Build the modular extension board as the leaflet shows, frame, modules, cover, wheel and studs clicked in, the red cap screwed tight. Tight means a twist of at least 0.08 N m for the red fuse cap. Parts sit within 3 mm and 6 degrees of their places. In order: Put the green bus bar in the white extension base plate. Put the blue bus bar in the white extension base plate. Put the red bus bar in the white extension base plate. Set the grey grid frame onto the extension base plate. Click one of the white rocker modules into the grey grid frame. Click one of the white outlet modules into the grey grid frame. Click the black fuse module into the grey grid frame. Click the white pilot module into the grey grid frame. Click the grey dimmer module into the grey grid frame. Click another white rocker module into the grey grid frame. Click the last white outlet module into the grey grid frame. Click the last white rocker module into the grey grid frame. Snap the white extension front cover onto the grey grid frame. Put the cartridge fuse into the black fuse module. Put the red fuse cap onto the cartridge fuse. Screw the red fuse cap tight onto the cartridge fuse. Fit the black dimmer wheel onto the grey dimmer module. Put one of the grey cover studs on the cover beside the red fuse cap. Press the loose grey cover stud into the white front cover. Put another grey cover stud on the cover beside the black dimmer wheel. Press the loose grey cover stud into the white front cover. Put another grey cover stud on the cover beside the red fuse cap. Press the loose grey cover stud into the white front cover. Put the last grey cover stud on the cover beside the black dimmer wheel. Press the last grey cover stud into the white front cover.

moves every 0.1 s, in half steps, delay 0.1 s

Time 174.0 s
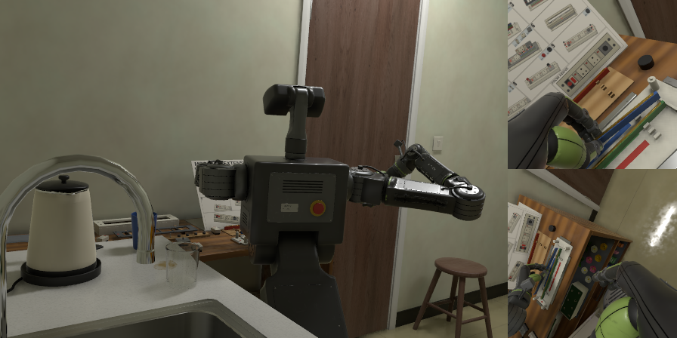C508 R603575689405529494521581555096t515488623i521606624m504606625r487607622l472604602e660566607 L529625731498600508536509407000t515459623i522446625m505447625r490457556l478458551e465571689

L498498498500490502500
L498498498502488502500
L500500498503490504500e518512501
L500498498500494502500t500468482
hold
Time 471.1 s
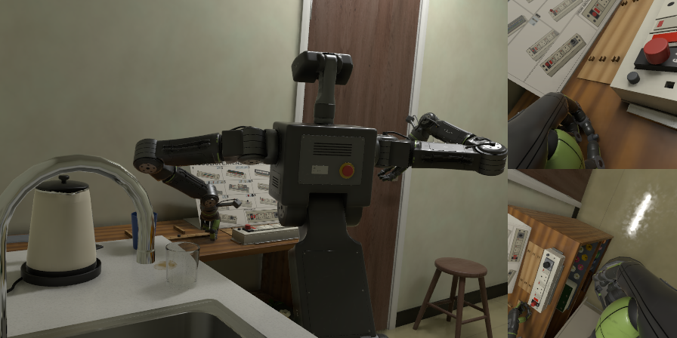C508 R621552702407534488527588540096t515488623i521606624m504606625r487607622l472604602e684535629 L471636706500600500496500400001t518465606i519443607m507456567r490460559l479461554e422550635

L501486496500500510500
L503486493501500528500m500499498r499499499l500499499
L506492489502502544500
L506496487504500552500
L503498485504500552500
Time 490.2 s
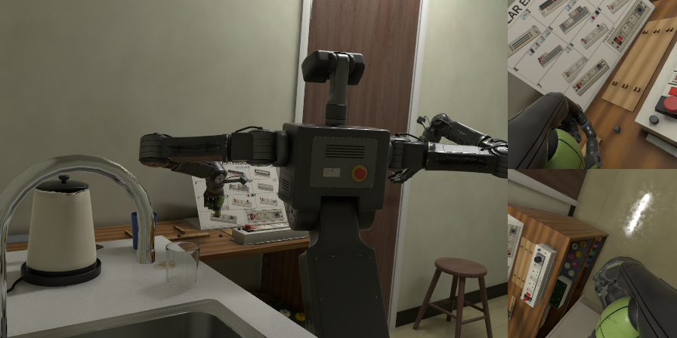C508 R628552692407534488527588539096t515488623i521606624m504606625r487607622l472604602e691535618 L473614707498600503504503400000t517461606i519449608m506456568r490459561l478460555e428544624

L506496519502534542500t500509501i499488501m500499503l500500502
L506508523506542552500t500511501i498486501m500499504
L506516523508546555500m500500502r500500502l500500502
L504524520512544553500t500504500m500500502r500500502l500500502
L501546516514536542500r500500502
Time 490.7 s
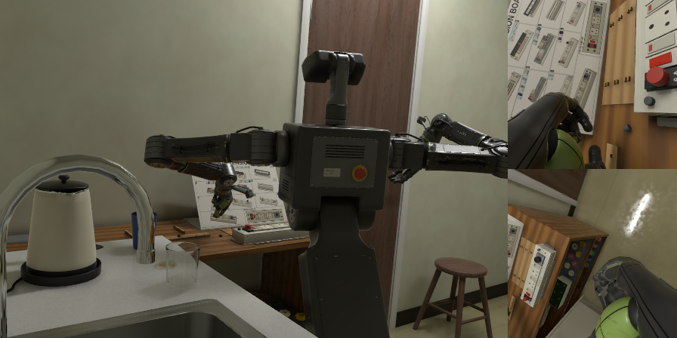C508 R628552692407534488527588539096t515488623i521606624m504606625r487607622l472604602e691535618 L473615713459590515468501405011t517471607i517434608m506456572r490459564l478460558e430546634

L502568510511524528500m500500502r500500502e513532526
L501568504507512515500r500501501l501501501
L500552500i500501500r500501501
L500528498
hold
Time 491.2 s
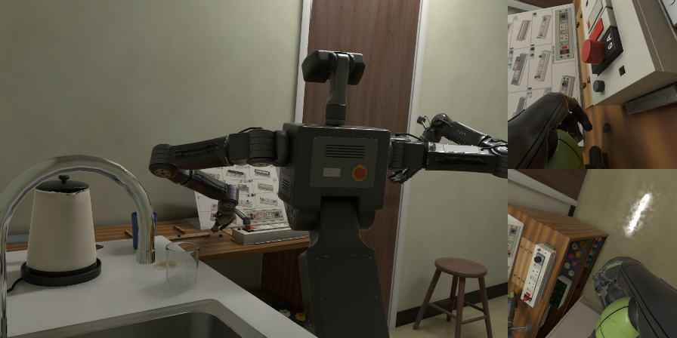C508 R628552692407534488527588539096t515488623i521606624m504606625r487607622l472604602e691535618 L472630715446580527454499411012t517472607i517434608m506456574r490460566l479461559e434553640

Lt500499500
hold
L500500500
L507508507500502500500
L514516512
L512516508
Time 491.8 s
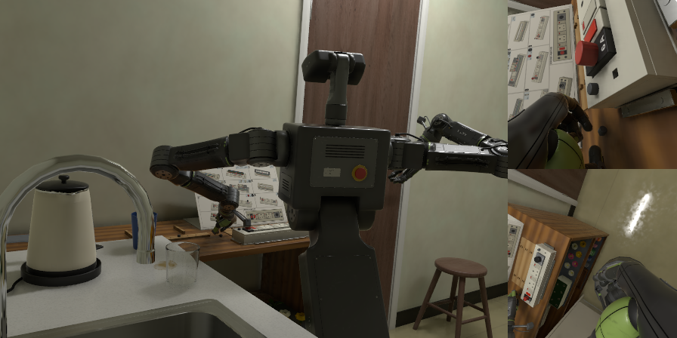C508 R628552692407534488527588540096t515488623i521606624m504606625r487607622l472604602e691535618 L474631716447580528453499412011t517471607i517434608m506456574r490460566l479461560e434555641

L504516501
L500514498
L500512498500500498500
L498508500
hold
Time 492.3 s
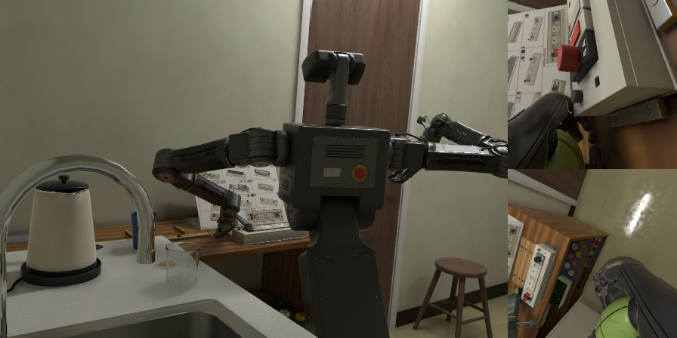C508 R628552692407534488527588540096t515488623i521606624m504606625r487607622l472604602e691535618 L475635717447580528453500412010t517471607i517435608m506456574r490460566l479461560e436557643

hold
hold
Lt501496500i501505500
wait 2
Lt500498500i500505500
Lt500498500i500505500
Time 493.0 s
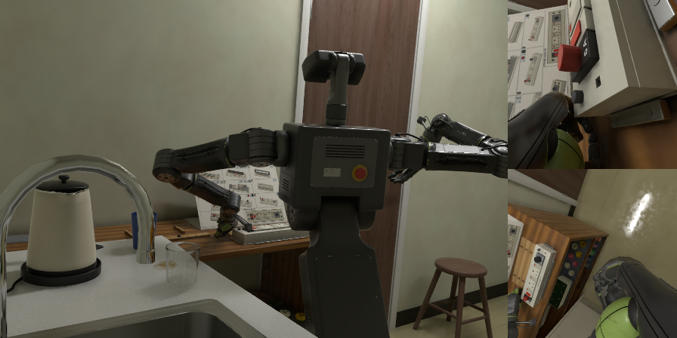C508 R628552692407534488527588540096t515488623i521606624m504606625r487607622l472604602e691535618 L475635717447580528453500412005t517468606i518439608m506456574r490460566l479461560e436557643

Lt500502500
Lt500504500i500505500
Lt500500499i500501500
Lt501496499i501503499m500500498r500500498l500500498
Lm500500497r500500497
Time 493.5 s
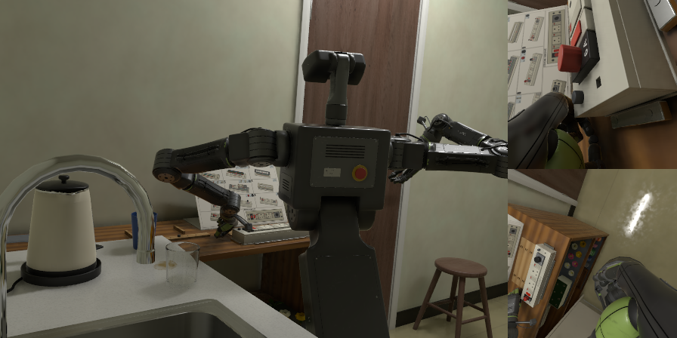C508 R628552692407534488527588540096t515488623i521606624m504606625r487607622l472604602e691535618 L475635718447580528453500412004t517469606i519444608m506456574r490460566l479461560e436557643

Lt501496499l501500497
Li500503499m500500497r500500497
Lt500497499m500500497r500500497l501499497
Lm500500497
Lt500497499m500500497r500500497l500500498
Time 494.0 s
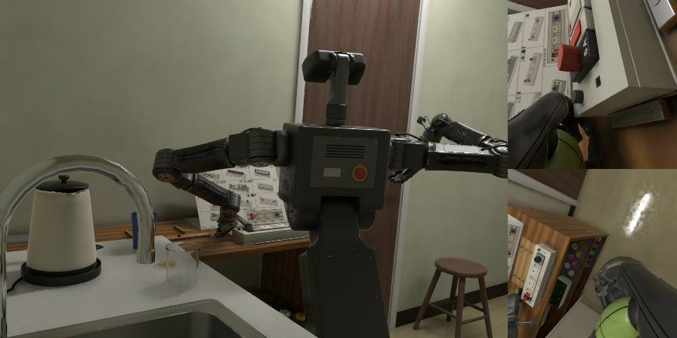C508 R628552692407534488527588540096t515488623i521606624m504606625r487607622l472604602e691535618 L475635717447580528453500412001t518466606i519443607m506456570r490460562l479461556e436557643

Lm500500497r500499497l500500498
hold
L497500496m500500497l500499499
L497494496
L498488498i501505498r499499499l500499499
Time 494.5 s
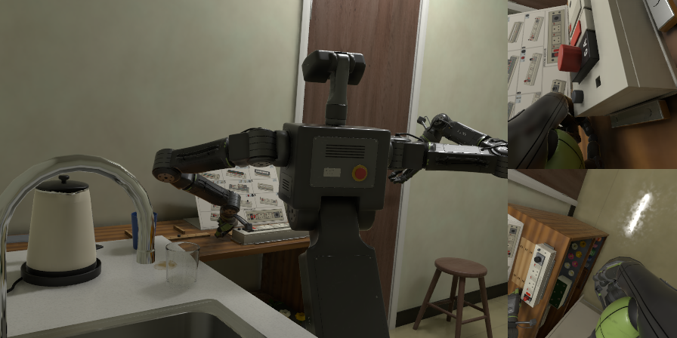C508 R628552692407534488527588540096t515488623i521606624m504606625r487607622l472604602e691535618 L475635717447580528453500412001t517466606i519443608m507456565r490459558l479460553e436557643

L498484500t500498500i500503499m500500501l500499500
L500488498m500500502r500499501l500500501
L500492498
Lm500500502r500500502
Ll501500501
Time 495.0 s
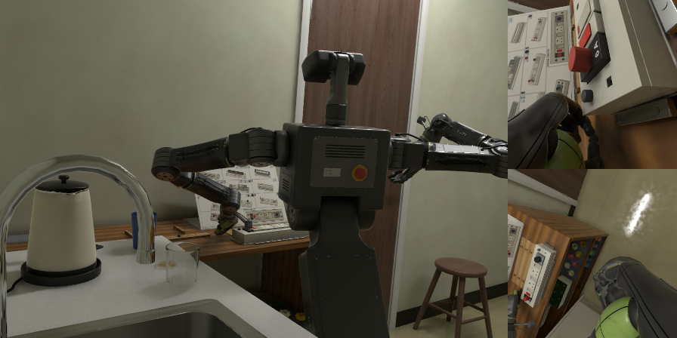C508 R628552692407534488527588540096t515488623i521606624m504606625r487607622l472604602e691535618 L475633717447580528453499412001t517466607i518444608m507456566r490458559l478459554e435556642

L500500500
L500500500497500496500
L498500500494500491500
L498500500490500481500
L498502498485500472500
L498502498481500465500
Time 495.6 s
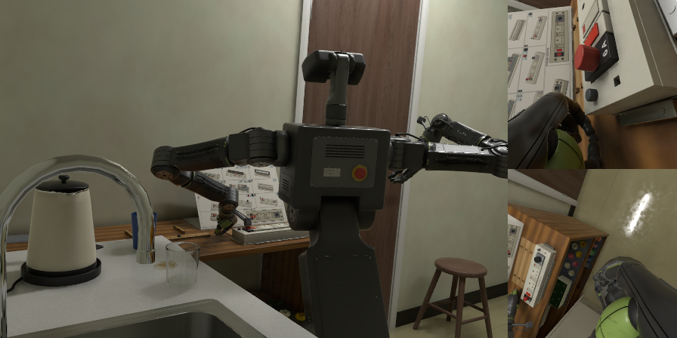C508 R628552692407534488527588539096t515488623i521606624m504606625r487607622l472604602e691535618 L475633717453585524453499412001t517466607i518444608m507456567r490458560l479459554e434555641

L496504501479500461500
L498502502481500465500e494468503
L498502500487500472500
L498506500490500481500
L498508498
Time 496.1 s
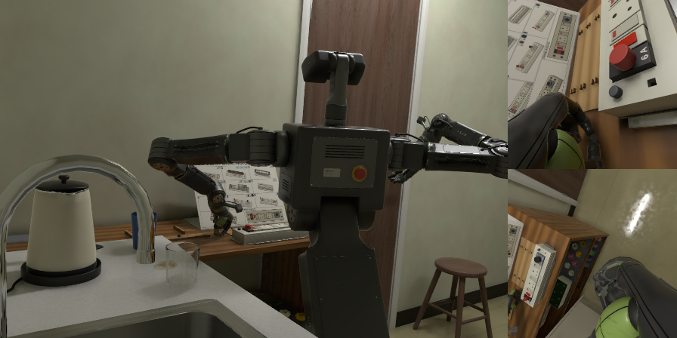C508 R628552692407534488527588539096t515488623i521606624m504606625r487607622l472604602e691536618 L476635717481598510453500412001t517466607i518444608m507456567r490458560l479459554e433548641

L500508498
hold
L500504498
hold
Lt501497499
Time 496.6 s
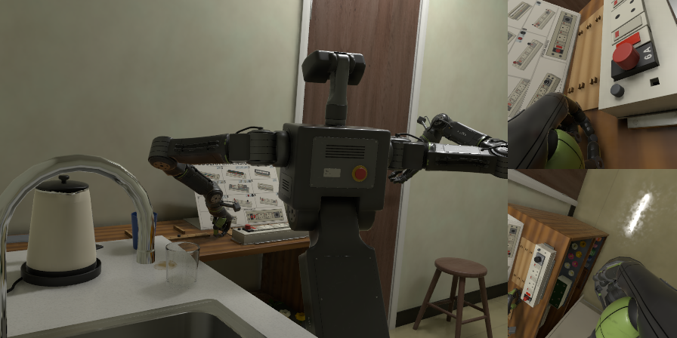C508 R628552692407534488527588540096t515488623i521606624m504606625r487607622l472604602e691536618 L476636717485599508453500412001t517466606i519444608m507456567r490458560l479459554e433547641

L500500498t501497498i501504498r500500499
L500494498500500500500t501496498m500500499l500500499
L498488498m500500498r500499498
L498482498t500498499i500503499
L500484498i500502499m500500501r499500500
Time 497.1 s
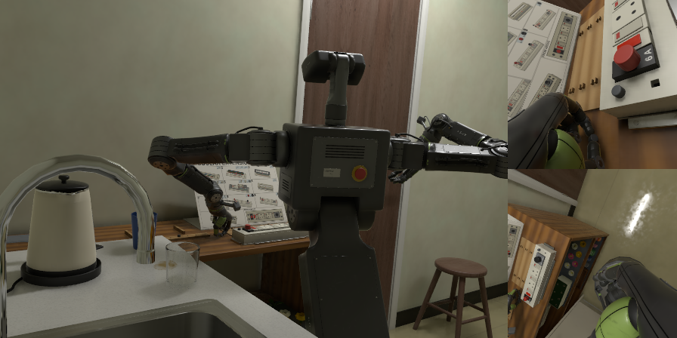C508 R628552692407534488527588539096t515488623i521606624m504606625r487607622l472604602e691536618 L476635717485599508453500412001t518466606i519444608m507456566r490458559l479459554e433547641

Lr500501501l500500501
L500498500
Lm500500501r500500501
hold
L500490498500498500500
L500472498500496498500
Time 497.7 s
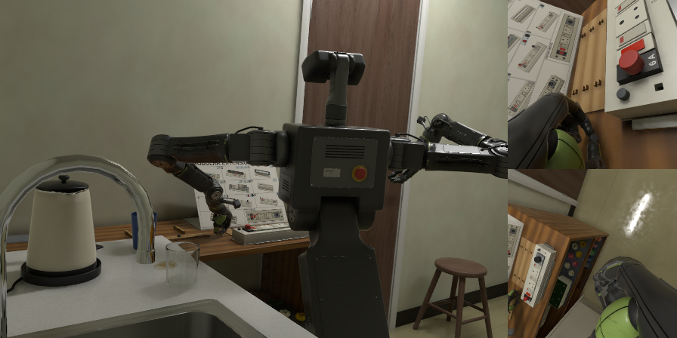C508 R628552692407534488527588539096t515488623i521606624m504606625r487607622l472604602e691536618 L476633717485599508453500412001t517466606i518443608m507456567r490458560l478459554e432546640

L501464496497488493500
L502470489494476487500
L503480483492466481500
L505486481492460477500
L504490479493456475500
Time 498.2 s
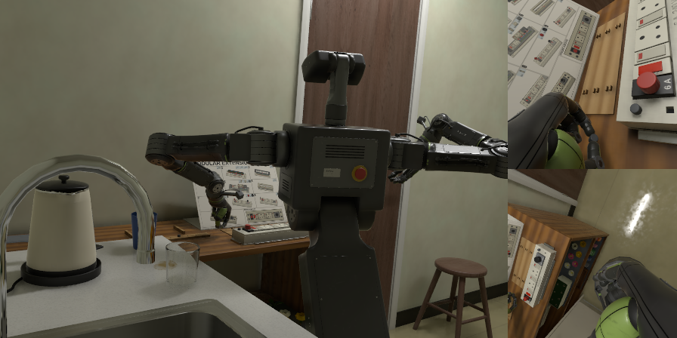C508 R628552692407534488527588539096t515488623i521606624m504606625r487607622l472604602e691536618 L477626715493600502468500405001t517466606i518443608m507456567r490458560l478459554e431544637

L506490479495454474500
L506490479497454474500
L506490479501456473500e495502472
L504492479503456473500
L508492478503456473500
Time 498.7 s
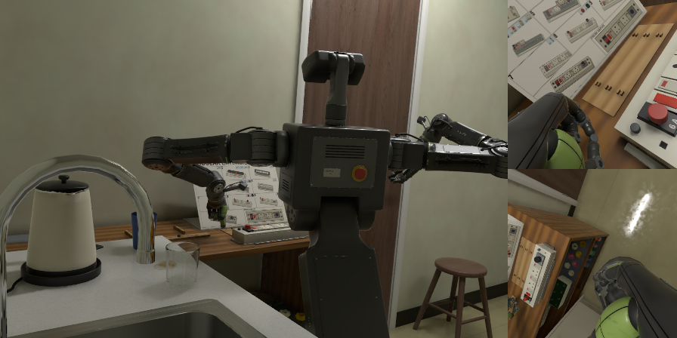C508 R628552692407534488527588540096t515488623i521606624m504606625r487607622l472604602e691535618 L479624709517599501509499400001t517466606i518443608m507456567r490458560l478459554e429546629

L510494478505456475500
L510494480510454476500
L514496479510454476500
L516498479512456475500
L519500480514456477500
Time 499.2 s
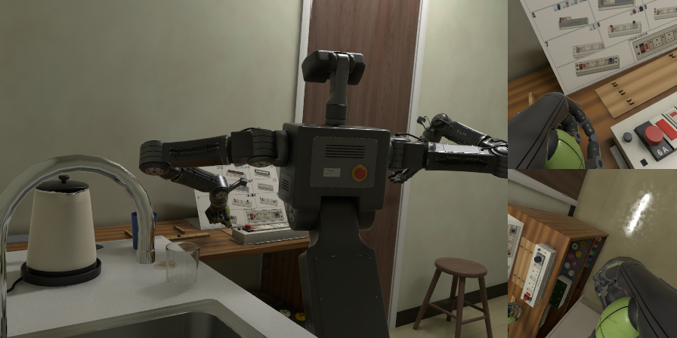C508 R628552692407534488527588540096t515488623i521606624m504606625r487607622l472604602e691535618 L483622704535592518549499413001t517466606i518443608m507456567r490458560l478459554e429550622

L521500482516454479500
L525502483519454480500
L527502483519456482500e517548523
L528504487517460485500e520552531
L529504493516466487500i501504498e525554534
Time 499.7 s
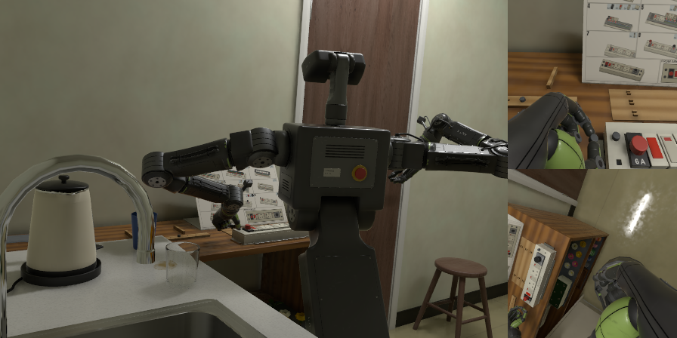C508 R628552692407534488527588540096t515488623i521606624m504606625r487607622l472604602e691535618 L489622700538580547579499439001t517466606i518443608m507456567r490458560l478459554e431559623

L530504498511478492500t500497499
L527504505506490497500t500498499
L524504510
L522502510
L518502507500500500500
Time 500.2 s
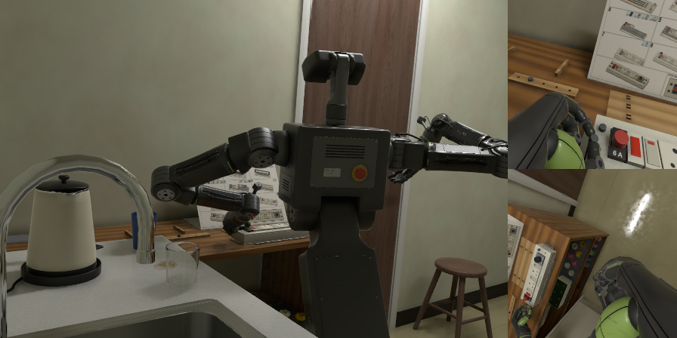C508 R628552692407534488527588540096t515488623i521606624m504606625r487607622l472604602e691535618 L497623701533573560589498454001t517466606i519444608m507456567r490458560l478459554e437570631

hold
hold
L498498500
hold
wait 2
L498502498507500495500
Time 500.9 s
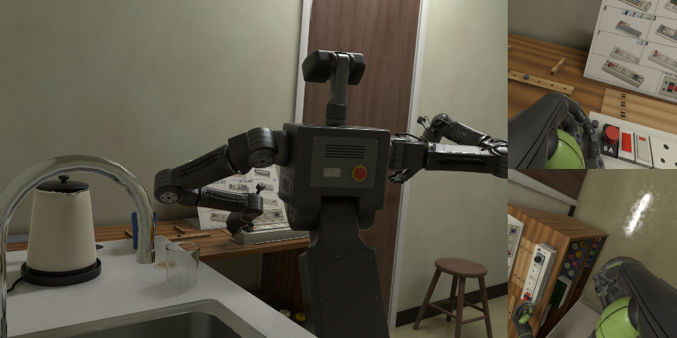C508 R628552692407534488527588540096t515488623i521606624m504606625r487607622l472604602e691535618 L499623702533573560589498454001t517466606i519444608m507456567r490458560l478459554e439572633

L498506498513500492500
L497508496e500510478
L498506498504500499500e503512483
L498508498e502508491
L498508500e502506498
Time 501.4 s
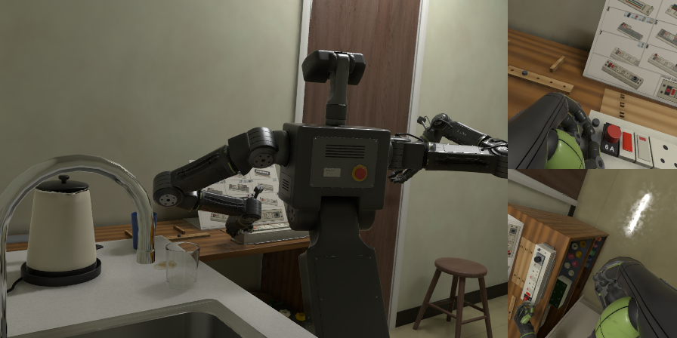C508 R628552692407534488527588540096t515488623i521606624m504606625r487607622l472604602e691535618 L499624701535568564589498454001t517466606i519444608m507456567r490458560l478459554e439574629

hold
hold
hold
L500500500
hold
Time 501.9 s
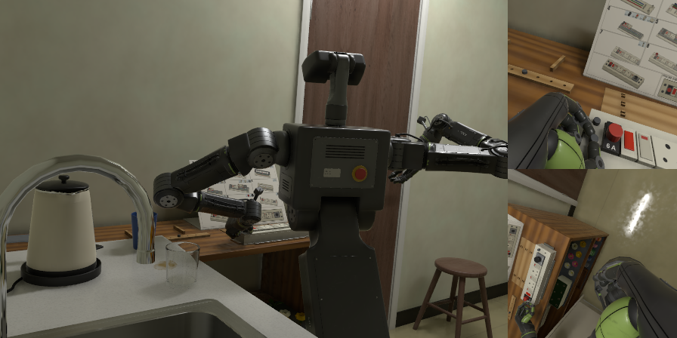C508 R628552692407534488527588540096t515488623i521606624m504606625r487607622l472604602e691536618 L499625701535568565589498454001t517466606i519444608m507456567r490458560l478459554e439575629

hold
hold
hold
L498500500t500499500i500502499
Lt500501500i500501500
Lt500502500i500498500
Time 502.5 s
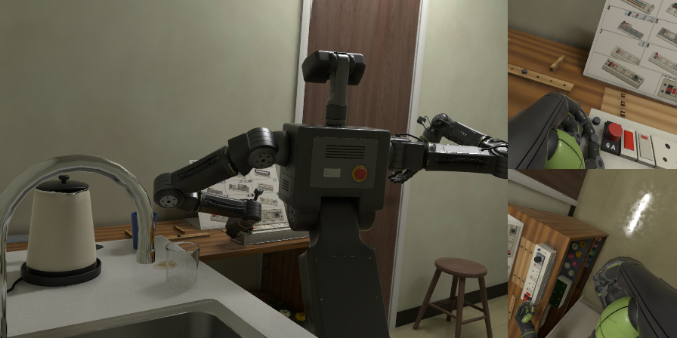C508 R628552692407534488527588540096t515488623i521606624m504606625r487607622l472604602e691536618 L499626701535568565589498454001t517466606i519444608m507456567r490458560l478459554e439575629

Lt500504500i500495500
Lt500506500i499491500m500500502r500500502l500500501
Lt500506500i499491500m500500504l501501503
L500500500t500505501i499493500m500500505l501502503
Lt500501500i499495500m500500504r500500502l501501503
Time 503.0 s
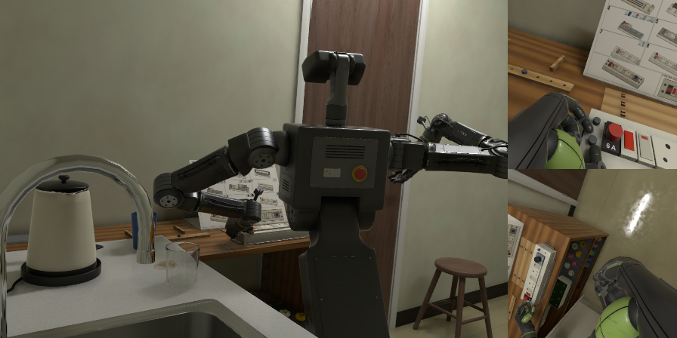C508 R628552692407534488527588540096t515488623i521606624m504606625r487607622l472604602e691536618 L499626701535568565589498454010t517472606i518437607m507456569r490458561l478460555e439575629

Lt500498500m500500503r500500502l500501502
Lt500498499i500501500r500501503l500500502
L498494500t500497499i500503500m500500498r500501500l500500499
L498480500498500500500i500504500m500500497r500500497l501499497
L496472503487500506500t500497499i500504499m500500497r500500497
L493478505470500516500m500500497r500500497l501499498
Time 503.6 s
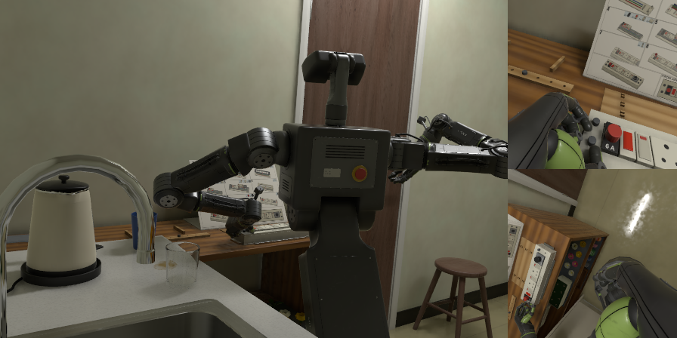C508 R628552692407534488527588540096t515488623i521606624m504606625r487607622l472604602e691536618 L499624701535568564589498454010t517471606i518436607m507456572r490459563l478461557e439574629

L491486508456500525500t500500501i500499501m500500502r500501503l500501503
L492490510445502531500r500501505l500501503e521488580
L492490510437502534500t500502501m500500502e532488594
L492490510438502536500m500500503r500500502l500500502e542490594
L493494507447500530500e543494579
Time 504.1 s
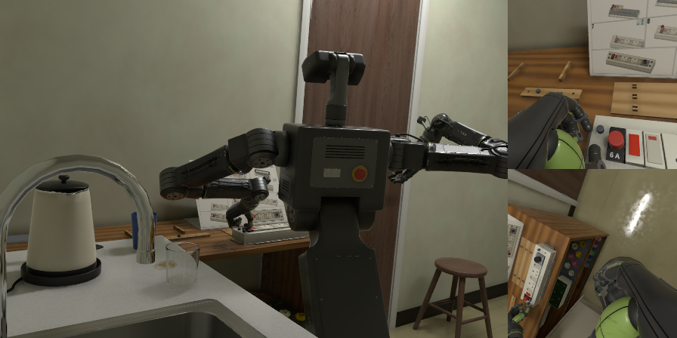C508 R628552692407534488527588540096t515488623i521606624m504606625r487607622l472604602e691536618 L496621702517594530589499454009t517470606i518436608m507456572r490460566l479461559e442571645

L495502505461500521500
L496504503478500512500
L496500501491500506500
hold
L498500498
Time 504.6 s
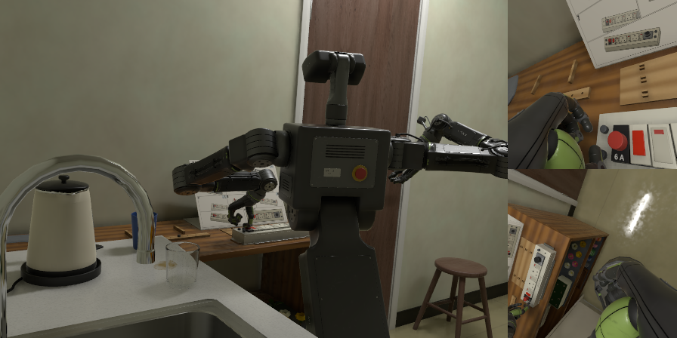C508 R628552692407534488527588539096t515488623i521606624m504606625r487607622l472604602e691535618 L494621702500600500589500454009t517471606i518436608m507457575r490460566l478461560e449571657

hold
L500502498
L500508500
L498512500
L498510498
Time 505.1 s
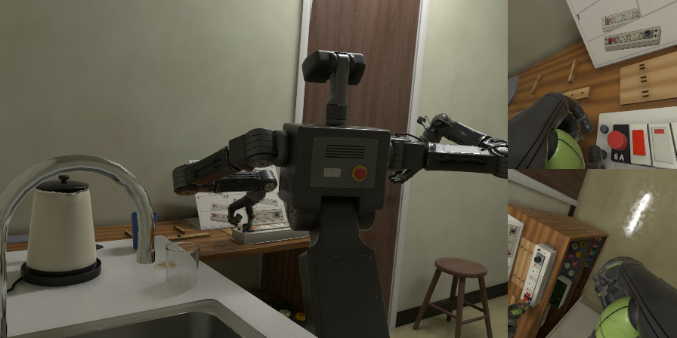C508 R628552692407534488527588539096t515488623i521606624m504606625r487607622l472604602e691535618 L494622702500600500589500454009t517471606i518436608m507457575r490460566l478461560e449571657

L498510498
L500512498
L500514498
L498518498
L496518499
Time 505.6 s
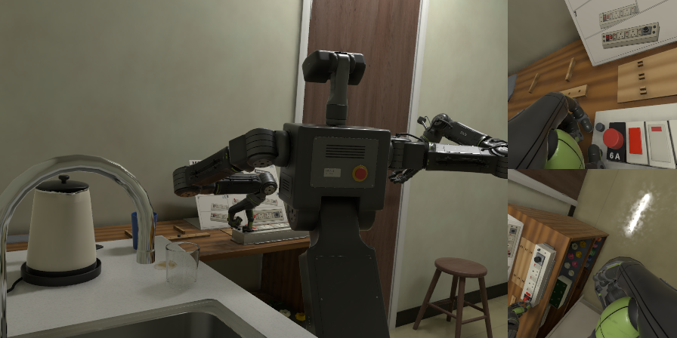C508 R628552692407534488527588540096t515488623i521606624m504606625r487607622l472604602e691535618 L495624702500600500589500454008t517470604i518436608m507457575r490460566l478461560e450572657

Lt502502504
hold
Lt502503505
hold
L494510501
L496500499t502504505
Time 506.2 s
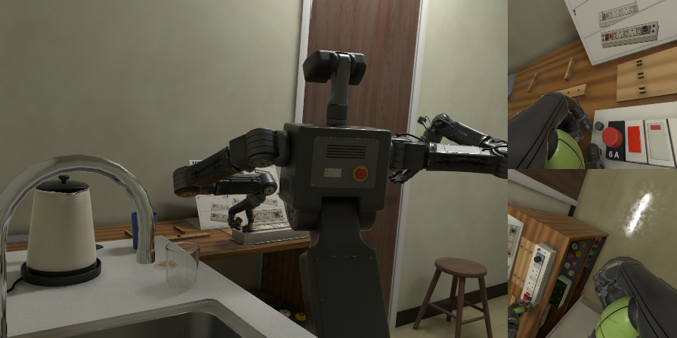C508 R628552691407534488527588540096t515488623i521606624m504606625r487607622l472604602e691535618 L495625702500600501589500454007t517469604i518436608m507457575r490460566l478461560e450572656

L496488499t502504505
L498476500e498484511
L500470500e497474515
L500472498t499499498e497472515
L498480498t499498497e496480509
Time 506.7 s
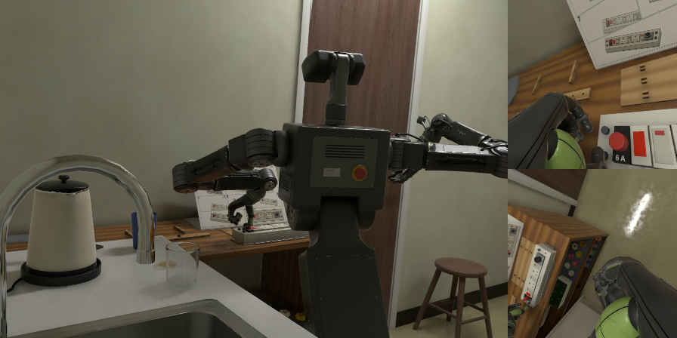C508 R628552692407534488527588539096t515488623i521606624m504606625r487607622l472604602e691535618 L495620702500600500589500454012t519473609i518436608m507457575r490460566l478461560e449569658

hold
hold
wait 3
L497500496
hold
hold
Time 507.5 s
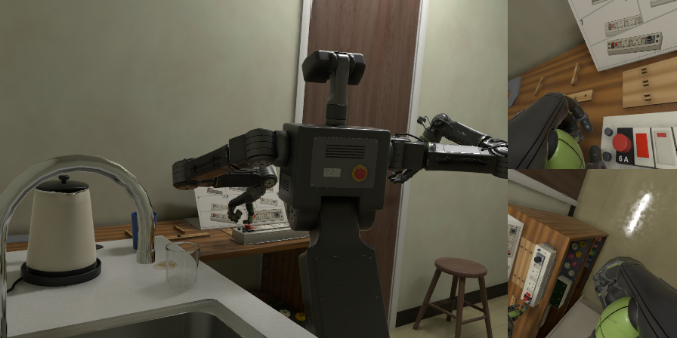C508 R628552692407534488527588539096t515488623i521606624m504606625r487607622l472604602e691535618 L494618702500600500589500454010t518471606i518436608m507457575r490460566l478461560e448567659

hold
Lt500500501i499498502
Lt500506509i499490511m499499511
Lt500518516i500475517m498487533
Lt498534516i504465514m499456548
Lt499532509i506470506m500442539
Li506484500m502449518
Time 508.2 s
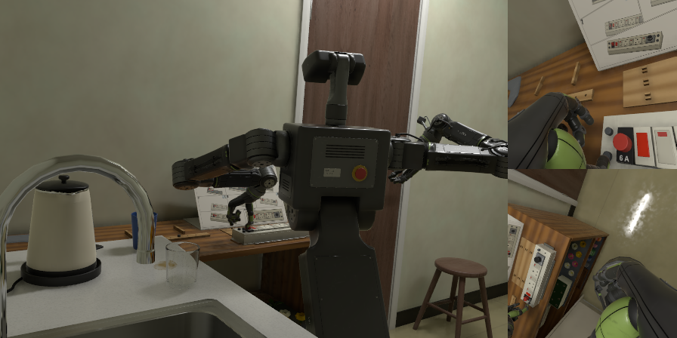C508 R628552692407534488527588539096t515488623i521606624m504606625r487607622l472604602e691535618 L494618702500600500589500454045t518488622i517411625m505445607r490460566l478461560e448567659

Lt499510498i504494498
Lt498505499m501490499
hold
Li500501501
Li500500501
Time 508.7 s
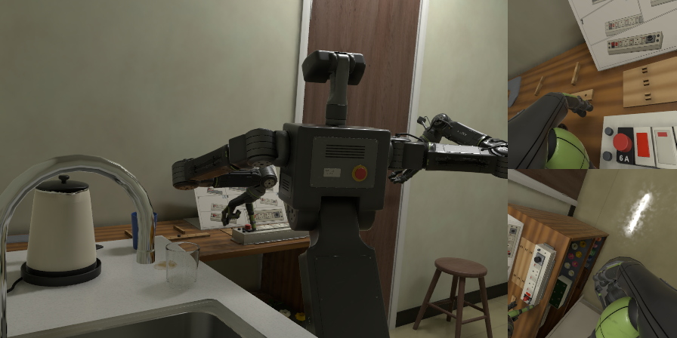C508 R628552692407534488527588539096t515488623i521606624m504606625r487607622l472604602e691535618 L494618702500600500589500454096t515512623i524394624m507394625r490460566l478461560e448567659

L498492511e499488508
L495478529e500462524
L491464552e503434538
L489454571e506422542
L488454569e508442531
